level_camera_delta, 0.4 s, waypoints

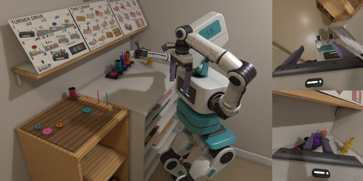R -53 659 1885, -42 26 87, 90 0 43, 33. L 212 525 1022, 0 100 0, -33 0 94, 128. Base. Camera 876, 0 48 88, 100 0 0

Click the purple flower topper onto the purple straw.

R498500498500500500490 L501500499500500500500 B500500487
